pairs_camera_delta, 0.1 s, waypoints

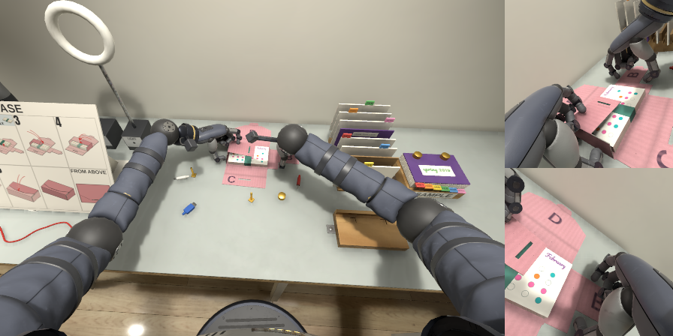R 97 -38 778, 0 59 81, 15 -80 59, 38, tips 16 11 114, 15 83 115, 6 44 74, -10 40 66, -21 39 59. L -68 -55 774, 46 57 68, -67 73 -15, 37, tips 15 -12 112, 15 -83 113, 6 -44 74, -10 -40 66, -21 -39 59. Base. Camera 1409, 0 -59 -81

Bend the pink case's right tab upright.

R: position x=+0 y=+2 z=+5 rotation rx=-0.2 ry=-0.5 rz=+0.3 grip=-2 thumb thumb_x=-1 thumb_y=+1 thumb_z=+0 index index_x=+0 index_y=-2 index_z=+0 middle middle_x=+0 middle_y=+0 middle_z=+0 ring ring_x=+0 ring_y=+0 ring_z=+0 little little_x=+0 little_y=+0 little_z=+0 | L: position x=-1 y=+5 z=+5 rotation rx=-0.4 ry=-0.2 rz=+0.3 grip=-1 thumb thumb_x=+1 thumb_y=+0 thumb_z=+0 index index_x=-1 index_y=+1 index_z=+2 middle middle_x=+0 middle_y=+0 middle_z=+0 ring ring_x=+0 ring_y=+0 ring_z=+0 little little_x=+0 little_y=+0 little_z=+0 | base forward=+0 left=+0 turn_left=+0.0
